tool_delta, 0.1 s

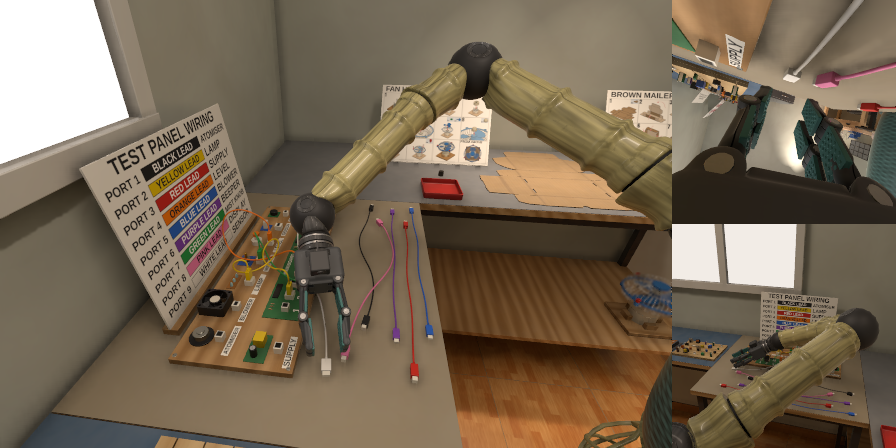R -13 418 355, 13 45 -88, 99 -1 14, 40. Camera 462, 0 51 86, 100 0 0

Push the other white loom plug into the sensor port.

R509497505500500500486
